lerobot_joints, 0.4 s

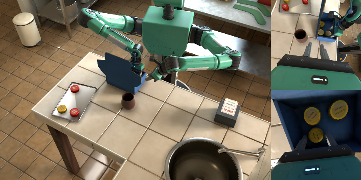R joints -51 146 59 133 97 -67 105, 437 -136 32, 21 -6 -98, -24 -97 0, 66. L joints 111 30 -90 87 -45 72 -46, 583 2 225, -14 -63 -76, -97 23 -1, 30. Torso joints 544. Base. Camera 1676 276 1404, -62 -20 -75, -28 96 -2
{"right_j1.pos": -51.0, "right_j2.pos": 146.2, "right_j3.pos": 58.8, "right_j4.pos": 132.7, "right_j5.pos": 96.9, "right_j6.pos": -67.3, "right_j7.pos": 104.7, "right_grip.pos": 60, "left_j1.pos": 110.6, "left_j2.pos": 30.1, "left_j3.pos": -89.8, "left_j4.pos": 87.2, "left_j5.pos": -44.8, "left_j6.pos": 71.9, "left_j7.pos": -46.2, "left_grip.pos": 27, "t1.pos": 543.6, "forward.pos": 0.0, "left.pos": 0.0, "turn_left.pos": 0.0}

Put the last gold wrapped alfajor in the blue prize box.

{"right_j1.pos": -40.1, "right_j2.pos": 135.1, "right_j3.pos": 63.0, "right_j4.pos": 134.4, "right_j5.pos": 108.4, "right_j6.pos": -77.0, "right_j7.pos": 95.3, "right_grip.pos": 60, "left_j1.pos": 110.6, "left_j2.pos": 30.0, "left_j3.pos": -89.8, "left_j4.pos": 87.0, "left_j5.pos": -44.7, "left_j6.pos": 72.0, "left_j7.pos": -46.2, "left_grip.pos": 27, "t1.pos": 542.9, "forward.pos": 0.2, "left.pos": 0.1, "turn_left.pos": 0.0}
